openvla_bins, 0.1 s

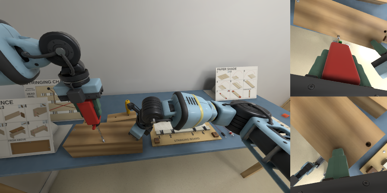R -48 180 467, -34 65 68, 47 -51 72, 0. L -193 58 348, 0 82 57, 99 -9 13, 42. Base. Camera 547, 0 -82 -57

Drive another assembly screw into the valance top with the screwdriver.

128 128 128 128 128 128 0 128 128 128 128 128 128 74 128 128 128
